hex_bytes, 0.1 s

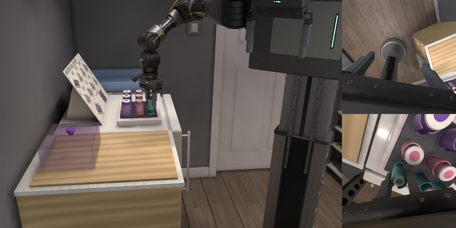R -93 526 1477, 0 100 0, -72 1 70, 32. L 241 142 768, 0 100 0, -85 0 53, 110. Base. Camera 622, 0 37 93, 100 0 0

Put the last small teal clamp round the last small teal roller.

802802848800800800FFF800800800800800800000800800800
